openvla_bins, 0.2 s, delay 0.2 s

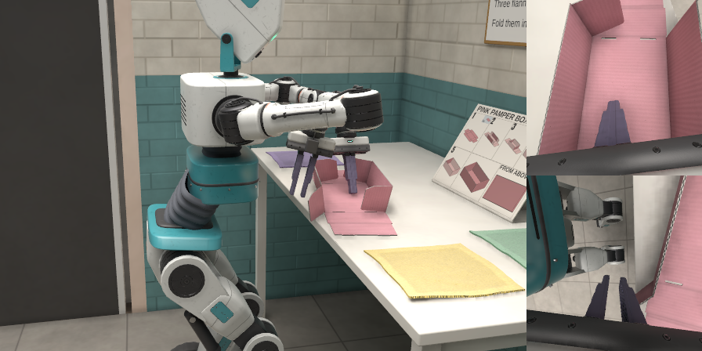R 98 45 1586, -24 95 22, 97 22 7, 20. L 282 45 1764, 9 98 -16, -98 5 -20, 0. Base. Camera 536, 1 -96 -27

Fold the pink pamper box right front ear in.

128 133 130 128 128 128 40 128 128 128 128 128 128 2 128 128 128
